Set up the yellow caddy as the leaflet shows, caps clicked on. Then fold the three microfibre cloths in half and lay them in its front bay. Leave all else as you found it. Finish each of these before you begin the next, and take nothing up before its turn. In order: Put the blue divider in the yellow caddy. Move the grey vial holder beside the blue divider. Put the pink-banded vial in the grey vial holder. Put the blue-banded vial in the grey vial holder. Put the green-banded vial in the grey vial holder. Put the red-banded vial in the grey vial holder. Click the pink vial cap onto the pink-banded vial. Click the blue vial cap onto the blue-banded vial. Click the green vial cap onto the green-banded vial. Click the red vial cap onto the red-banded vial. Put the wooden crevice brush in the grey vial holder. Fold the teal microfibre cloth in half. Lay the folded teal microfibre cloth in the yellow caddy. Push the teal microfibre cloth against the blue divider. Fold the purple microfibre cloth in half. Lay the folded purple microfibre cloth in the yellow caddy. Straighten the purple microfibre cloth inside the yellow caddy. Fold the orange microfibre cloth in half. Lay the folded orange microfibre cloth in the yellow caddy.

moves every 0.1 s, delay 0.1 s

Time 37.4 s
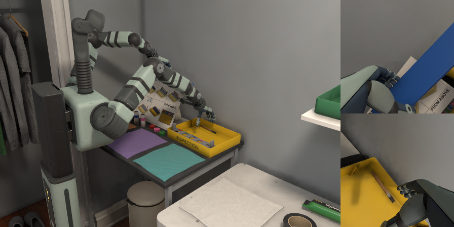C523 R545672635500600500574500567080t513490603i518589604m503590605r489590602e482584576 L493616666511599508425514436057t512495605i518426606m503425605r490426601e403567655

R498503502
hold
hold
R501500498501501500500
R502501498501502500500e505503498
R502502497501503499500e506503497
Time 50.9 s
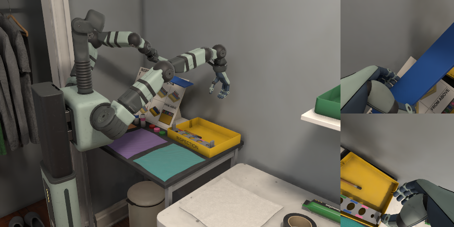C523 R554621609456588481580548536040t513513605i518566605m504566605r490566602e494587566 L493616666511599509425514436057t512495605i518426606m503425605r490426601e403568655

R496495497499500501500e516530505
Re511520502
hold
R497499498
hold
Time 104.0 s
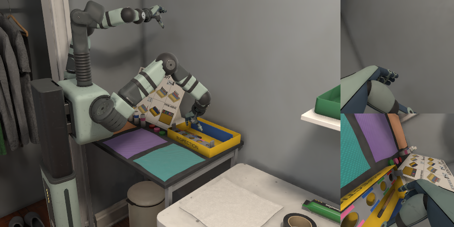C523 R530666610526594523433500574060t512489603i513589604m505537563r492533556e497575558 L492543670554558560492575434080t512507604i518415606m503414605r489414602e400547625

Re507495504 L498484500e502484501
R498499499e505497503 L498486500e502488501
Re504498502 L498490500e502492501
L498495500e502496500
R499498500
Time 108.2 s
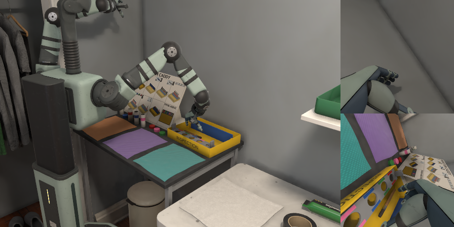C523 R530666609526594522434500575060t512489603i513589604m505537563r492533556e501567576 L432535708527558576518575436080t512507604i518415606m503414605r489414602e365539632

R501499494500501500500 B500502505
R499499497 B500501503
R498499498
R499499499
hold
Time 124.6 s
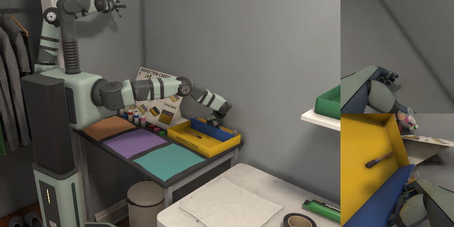C523 R559680635526594523433500575058t512491603i512587605m505537556r492536549e514605579 L430535709526558577519575437080t512507604i518415606m503414605r489414602e364539632

Rm500500504r500499504
Rr500499504
hold
hold
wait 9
R497495499
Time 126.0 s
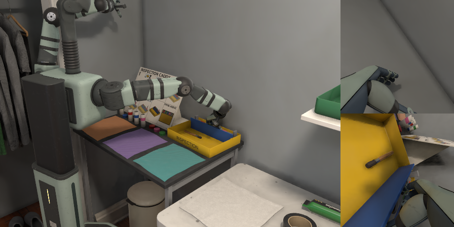C523 R559680635526594523433500575060t512490603i512589604m505536562r492534555e514605579 L430535709526558577519575437080t512507604i518415606m503414605r489414602e363539632

R496490499
R495485498
R494481496
R493477495
R492475495
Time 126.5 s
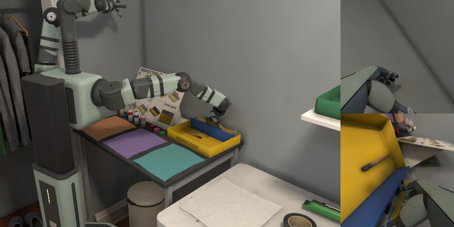C523 R558675635526594523433500575060t512490603i512589604m505536562r492534555e513599579 L430535709526558577519575437080t512507604i518415606m503414605r489414602e363539632

R492476495
R492479495500502501500
R492486497500507503500
R492491499499511505500
R492494499499513506500
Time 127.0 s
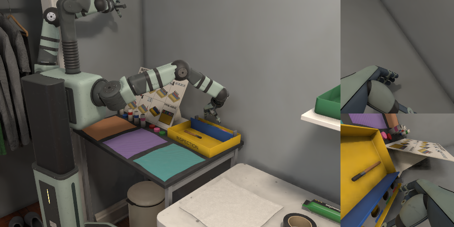C523 R554664632525594522437499578060t512490603i512589604m505536562r492534555e510586578 L430535709526558577519575437080t512507604i518415606m503414605r489414602e364539632

R492495499499513506500
R492496500499513506500
R493496500499513506500
R493495500499513505500
R493495500499513505500
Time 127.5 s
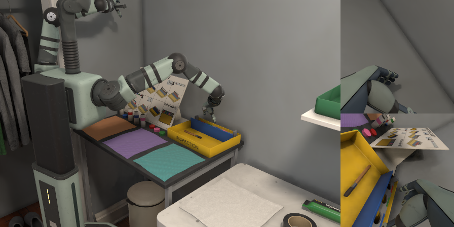C523 R551662632518597514458494591060t512490603i512589604m505536562r492534555e507579578 L430535709526558577519575437080t512507604i518415606m503414605r489414602e364539632

R493495500499513506500
R493495499499513506500
R493496499499513505500
R492495500499513505500
R492495500499513506500
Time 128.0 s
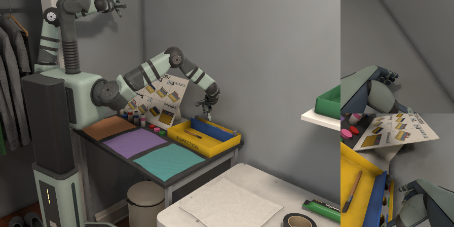C523 R548660632510599509483493598060t512490603i512589604m505536562r492534555e504572577 L430535709526558577519575437080t512507604i518415606m503414605r489414602e364539632

R493495499499513506500
R493496499500513506500
R493496499500513506500
R493495500499513505500
R493495500499513505500
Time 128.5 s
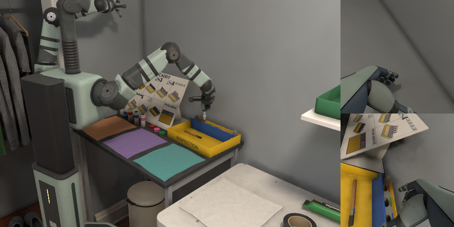C523 R544658632500600507508493599060t512490603i512589604m505536562r492534555e501567576 L430535709526558577519575437080t512507604i518415606m503414605r489414602e364539632

R493495500499513506500
R493496499499513506500
R493496499499512505500
R494497499499510504500
R495497500500508503500
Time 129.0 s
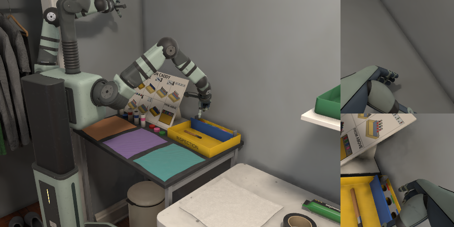C523 R541657631490599505533498594060t512490603i512589604m505536562r492534555e497563576 L430535709526558577519575437080t512507604i518415606m503414605r489414602e364539632

R496497500500505502500
hold
R498499500500501500500
hold
hold
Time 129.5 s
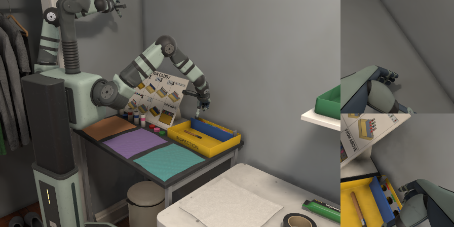C523 R539656632487599506541500591060t512490603i512589604m505536562r492534555e496561576 L430535709526558577519575437080t512507604i518415606m503414605r489414602e364539632

R499499499
hold
hold
R500499499
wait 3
Ri501500500m500500501
Ri502500500m499501510
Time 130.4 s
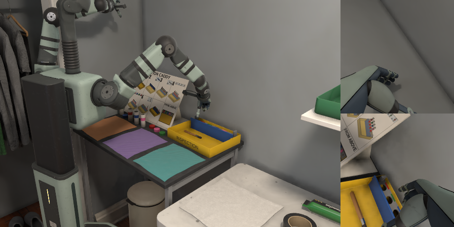C523 R540656631487599506541500591060t512490603i512589604m505536562r492534555e496561576 L430535709526558577519575437080t512507604i518415606m503414605r489414602e364539632

Ri505500500m499512529
Ri506500500m499532539
Rm501549531
Ri503500500m501537515
Rm501524502
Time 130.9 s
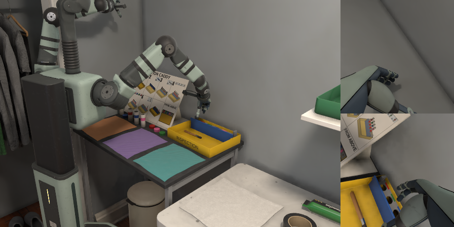C523 R540656631487599506541500591078t512490603i519589604m505573605r492534555e496561576 L430535709526558577519575437080t512507604i518415606m503414605r489414602e364539632

Rm500511499
hold
Rm500503500
hold
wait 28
R492499501t500502501i500498501m500497500
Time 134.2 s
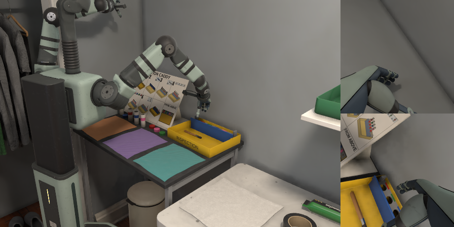C523 R540656631487599506541500591080t512490603i520589604m505590605r492534555e496561576 L430535709526558577519575437080t512507604i518415606m503414605r489414602e364539632

R485498503
R477497505500501500500i500498501
R469497507t500504501i500496501m500498500
R463498508500501500500t500501500i500498500m500499500
R459498509500501501500t500506502i500495501m500495501r500500499
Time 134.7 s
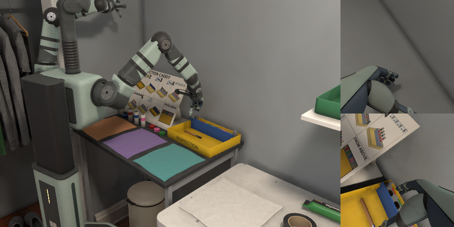C523 R529656634487599506542500591080t512493604i520585605m505587605r492534555e491557578 L430535709526558577519575437080t512507604i518415606m503414605r489414602e364539632

R457498510500501501500t500502500i500499500m500498500r500499500
R458497510500501500500t500505500i500496500m500496500r500500501
R458498510500501500500i500496500m500496500r500500501
R458499511500502500500t500504500i500496500m500495500
R459501513t500504500i500496500m500495500
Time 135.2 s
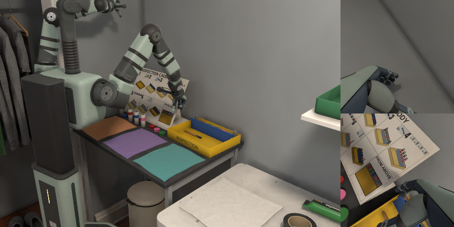C523 R506655639487599507544500590069t512499605i520580605m505581605r492534556e480551583 L430535709526558577519575437080t512507604i518415606m503414605r489414602e364539632

R460502514500501501500t500504500i500496500m500495500
R461504516500502501500t500504500i500496500m500495500
R462505518501502501500t500504500i500496500m500495500
R462507519501502500500t500504500i500496500m500495500
R463508520501502500500t500504500i500496500m500495500
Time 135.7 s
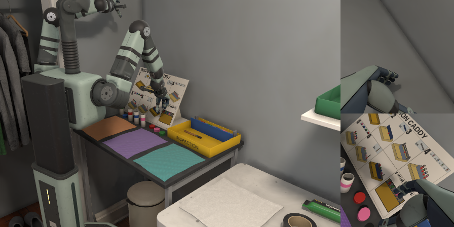C523 R485658648485599507548500588056t512504605i520574605m505573605r492534556e468548593 L430535709526558577519575437080t512507604i518415606m503414605r489414602e364539632

R464509521500502500500t500504500i500496500
R465509522500502500500t500504500i500496500m500496500
R468508520501502501500t500504500i500497500e483508517
R472507516t500504500m500497500r500500499e499507510
R480506512501501500500t500501500e505506507
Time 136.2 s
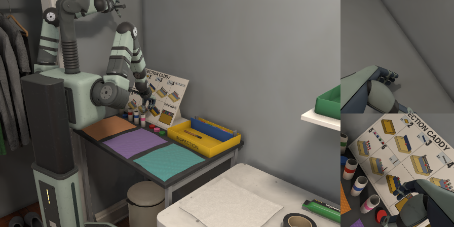C523 R466663659485599508551501586045t512510605i520568605m505568605r492534556e452552606 L429535710526558577519575437080t512507604i518415606m503414605r489414602e364539632

R487503508t500501500e505505505
R493501503t501507499i500496499m500496499r500500499e504503503
R497500501t500501500i500499500m501500500r500500501e502502501
Rr500500501
Rm500502500
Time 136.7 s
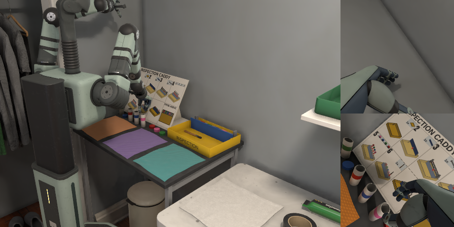C523 R461664662485599509551500586039t513514604i520566605m505565605r492534555e454553608 L429535709526558577519575437080t512507604i518415606m503414605r489414602e364539632

hold
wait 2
R499501499i500499500
R499502499t500501500m500499500
R499504499i500499500
R499506499t500502500i500498500
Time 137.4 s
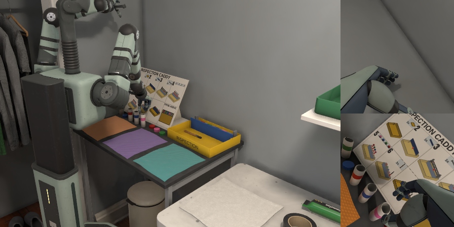C523 R461665662485599509551500586041t513512605i520566605m505566605r492534556e454554608 L429535709526558577519575437080t512507604i518415606m503414605r489414602e364539632

R499508500t500504500m500499500r500500499
R498508500t500508499i500496500m500497500r500500498
R499508499t500501500i500499500m501500500r500500499
R499509499i500499500m500499500r500500501
R499508499r500500501
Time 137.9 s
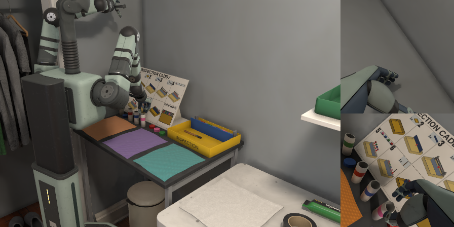C523 R461669663485599509551500586033t513518604i520563605m505564605r492534554e454557612 L429535710526558577519575437080t512507604i518415606m503414605r489414602e364539632

R499507499m500499500
R500505499
R500503499e509504502
hold
hold
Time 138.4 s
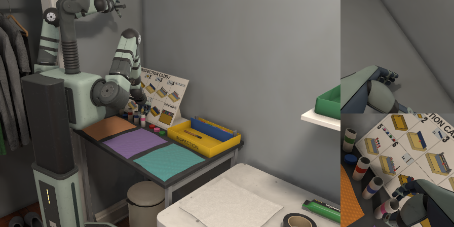C523 R461673663485599509551500586035t513515605i520563605m505563605r492534555e456560614 L429535710526558577519575437080t512507604i518415606m503414605r489414602e364539632

R499500499
hold
hold
hold
Rt500502500i500498500m500499500
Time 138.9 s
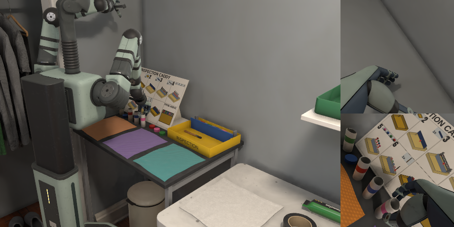C523 R461673663485599509551500586035t513515605i520563605m505563605r492534555e457560614 L429535709526558577519575437080t512507604i518415606m503414605r489414602e364539632

R500499499t500505500i500495500m500495500
Rt500505500i500495500
Rt500504500i500496500m500495500
Rt500504499m500499499
Rt500501500m500499500
Rt500502499i500498499m500499500
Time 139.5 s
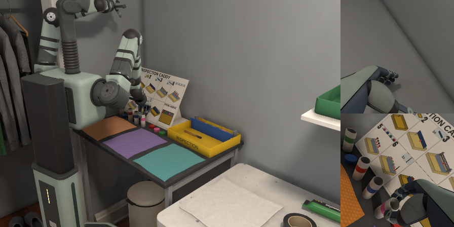C523 R461673663485599509551500586023t513522604i520558605m505558604r492534555e457560614 L429535709526558577519575437080t512507604i518415606m503414605r489414602e364539632

Rt500506499i500496499m500497500r500500499
Rt500502500i500497500m500499500r500500501
Rt500498501i500497501m500496501
Rt500501500i500501500m500499500r500500501
Rt501507498i500499499m500498499r500500498
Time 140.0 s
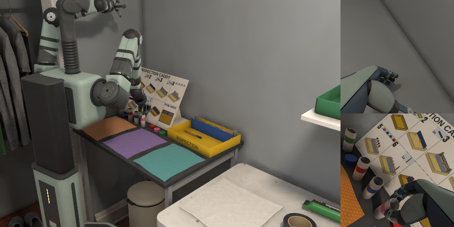C523 R461673663485598509551500586020t513522605i520555606m505556606r492534556e457560614 L429535709526558577519575437080t512507604i518415606m503414605r489414602e364539632

Rt501512496i499497498m500497498
Rt501510497r500500497
Rt500509498i499495499m500494498
Rr500500498
Rr500500498
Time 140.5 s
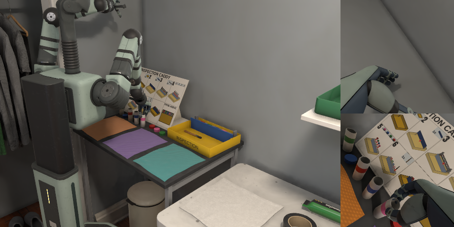C523 R461673663485598509552500586018t513525604i519555605m506556605r492534553e457560614 L429535709526558577519575437080t512507604i518415606m503414605r489414602e364539632

Ri500496499r500500498
hold
Rr500500498
hold
hold
Rr500501498
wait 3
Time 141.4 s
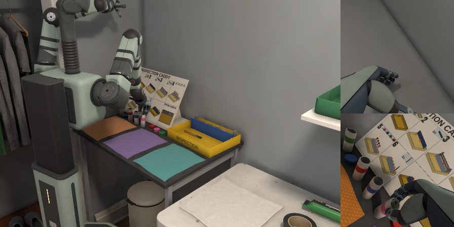C523 R461673663485599509551500586017t513525604i520554605m506556605r492535548e457560614 L429535709526558577519575437080t512507604i518415606m503414605r489414602e364539632

R500498500r500501499
R500496500
R499493499
R499492499
R499490499
R499489499
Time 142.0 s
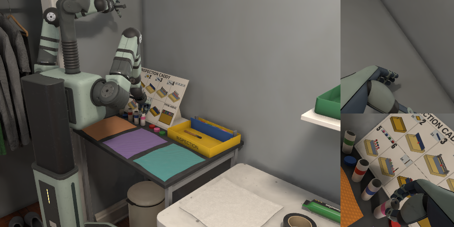C523 R461671663485598509551500586017t513525604i520554605m506556605r492536547e456558612 L429535709526558577519575437080t512507604i518415606m503414605r489414602e364539632

R500489499
R500489499
R499489499
R499491499
R499493499
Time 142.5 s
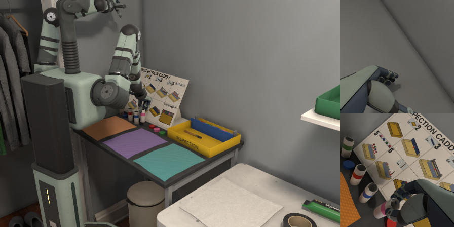C523 R461665663485599509551500586017t513525604i520554605m506556605r492536547e455554608 L429535709526558577519575437080t512507604i518415606m503414605r489414602e364539632

R499495500
hold
R500499499
hold
hold
R503498496
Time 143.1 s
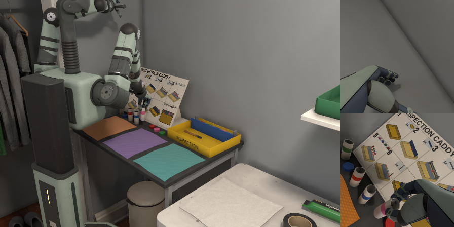C523 R461663663485599509551500586017t513525604i520554605m506556605r492536547e455553607 L429535709526558577519575437080t512507604i518415606m503414605r489414602e364539632

R508496493
R515493489
R521491485
R525490482
R527489479499501501500
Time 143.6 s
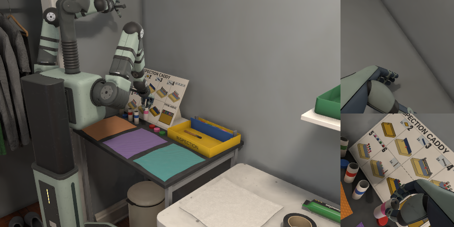C523 R467660659485599509551500586017t513525604i520554605m506556605r492536547e461551601 L429535710526558577519575437080t512507604i518415606m503414605r489414602e364539632

R528489479
R528489479500500500500
R528489480
R528489481
R530491483
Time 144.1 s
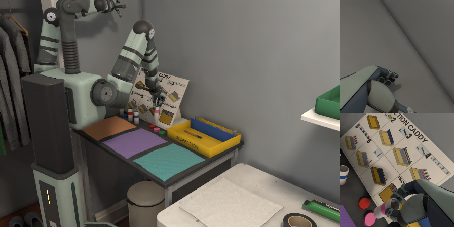C523 R483655648485598509552500586017t513525604i520554605m506556605r492536547e473547586 L430535709526558577519575437080t512507604i518415606m503414605r489414602e364539632

R532494485
R533497487499501500500
R534498489
R534499490500501500500
R534499490
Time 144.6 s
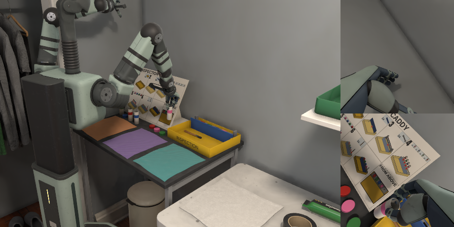C523 R501652641485598509552501585017t513525604i520554605m506556605r492536547e482549574 L430535709526558577519575437080t512507604i518415606m503414605r489414602e364539632

R534499490500501499500
R534499489
R534498489500501500500
R534498490500501500500
R534499490
